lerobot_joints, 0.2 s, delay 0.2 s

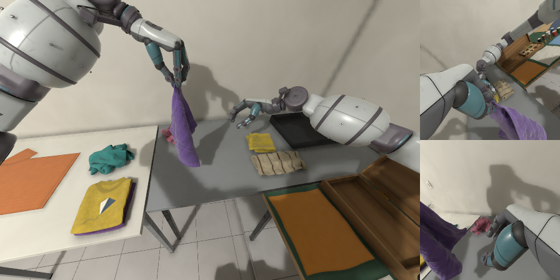R joints 81 65 -56 101 115 -44 18, 730 -230 1041, -18 75 -63, 97 25 2, 41, tips 21 27 153, 30 88 154, 6 89 154. L joints 108 32 -53 91 114 -86 -37, 690 11 1252, -3 -17 -98, 17 97 -18, 0, tips 19 -49 154, 29 -62 155, 4 -61 154. Torso joints 452. Base. Head -10 42. Camera 212 -15 1416, 73 -13 -67, -17 -98 0
{"right_j1.pos": 80.9, "right_j2.pos": 65.4, "right_j3.pos": -55.9, "right_j4.pos": 100.8, "right_j5.pos": 114.6, "right_j6.pos": -43.8, "right_j7.pos": 17.9, "right_grip.pos": 34, "right_thumb_x.pos": 21.4, "right_thumb_y.pos": 27.4, "right_thumb_z.pos": 153.2, "right_index_x.pos": 30.0, "right_index_y.pos": 88.2, "right_index_z.pos": 154.4, "right_middle_x.pos": 5.8, "right_middle_y.pos": 88.6, "right_middle_z.pos": 154.2, "left_j1.pos": 108.1, "left_j2.pos": 32.2, "left_j3.pos": -53.4, "left_j4.pos": 90.6, "left_j5.pos": 114.3, "left_j6.pos": -85.9, "left_j7.pos": -37.4, "left_grip.pos": 0, "left_thumb_x.pos": 19.1, "left_thumb_y.pos": -48.6, "left_thumb_z.pos": 153.7, "left_index_x.pos": 29.5, "left_index_y.pos": -62.3, "left_index_z.pos": 154.8, "left_middle_x.pos": 3.9, "left_middle_y.pos": -60.9, "left_middle_z.pos": 153.7, "t1.pos": 452.1, "forward.pos": 0.0, "left.pos": 0.0, "turn_left.pos": 0.0, "pan.pos": -10.0, "tilt.pos": 42.1}

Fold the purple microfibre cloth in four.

{"right_j1.pos": 79.4, "right_j2.pos": 63.9, "right_j3.pos": -55.4, "right_j4.pos": 99.4, "right_j5.pos": 116.7, "right_j6.pos": -43.3, "right_j7.pos": 16.5, "right_grip.pos": 34, "right_thumb_x.pos": 21.4, "right_thumb_y.pos": 27.6, "right_thumb_z.pos": 153.2, "right_index_x.pos": 30.2, "right_index_y.pos": 88.1, "right_index_z.pos": 154.4, "right_middle_x.pos": 5.8, "right_middle_y.pos": 88.4, "right_middle_z.pos": 154.1, "left_j1.pos": 108.2, "left_j2.pos": 28.5, "left_j3.pos": -52.5, "left_j4.pos": 84.8, "left_j5.pos": 118.8, "left_j6.pos": -94.5, "left_j7.pos": -48.4, "left_grip.pos": 0, "left_thumb_x.pos": 25.5, "left_thumb_y.pos": -84.7, "left_thumb_z.pos": 137.2, "left_index_x.pos": 28.4, "left_index_y.pos": -37.6, "left_index_z.pos": 143.3, "left_middle_x.pos": 6.8, "left_middle_y.pos": -51.3, "left_middle_z.pos": 148.3, "t1.pos": 452.0, "forward.pos": -0.1, "left.pos": 0.0, "turn_left.pos": 0.0, "pan.pos": -10.1, "tilt.pos": 42.1}
